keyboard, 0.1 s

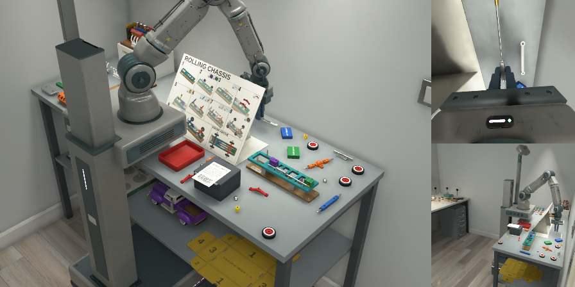R 176 1072 1749, 5 100 5, 70 -7 71, 10. Base. Camera 1134, 0 57 82, 100 0 0

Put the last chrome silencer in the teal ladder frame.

> d4 r15 s2 i1 x3
